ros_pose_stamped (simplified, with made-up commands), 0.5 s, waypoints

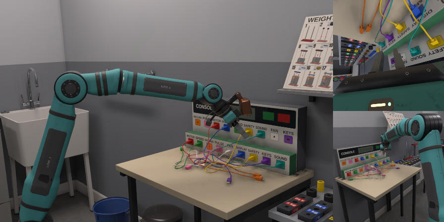R 914 -216 162, 57 -26 -78, 43 90 1, 27. Camera 67 -1405 531, 38 91 -18, 92 -39 -4
pose: {position: {x: 0.9141, y: -0.2157, z: 0.1623}, orientation: {x: 0.208, y: 0.920, z: -0.069, w: 0.324}}
gripper: {position: 0.0266}

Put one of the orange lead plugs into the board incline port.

pose: {position: {x: 0.9085, y: -0.2525, z: 0.1040}, orientation: {x: 0.482, y: 0.802, z: -0.183, w: 0.300}}
